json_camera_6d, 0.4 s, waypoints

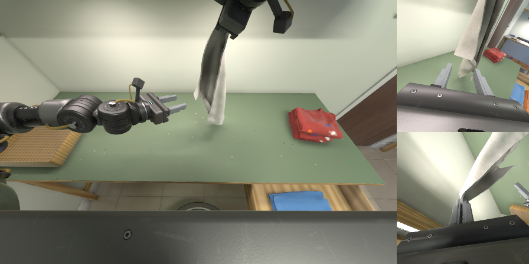R 60 -276 338, -19 -27 94, -36 91 19, 3. L -75 -111 490, 74 -34 59, 64 63 -44, 51. Base. Head 0 54. Camera 1384, 0 -58 -81
{"right": {"position": [0.060, -0.276, 0.338], "rotation": [0.911, 0.306, 0.277, -0.363, 0.912, 0.189], "gripper": 0.003}, "left": {"position": [-0.075, -0.111, 0.490], "rotation": [0.218, -0.703, -0.677, 0.641, 0.626, -0.444], "gripper": 0.051}, "base": [0.000, 0.000, 0.000], "head": [0.001, 0.951]}

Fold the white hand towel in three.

{"right": {"position": [0.059, -0.277, 0.342], "rotation": [0.851, 0.442, 0.282, -0.504, 0.839, 0.206], "gripper": 0.000}, "left": {"position": [-0.070, -0.111, 0.493], "rotation": [0.185, -0.700, -0.690, 0.687, 0.594, -0.418], "gripper": 0.051}, "base": [0.000, 0.000, 0.000], "head": [0.003, 0.950]}
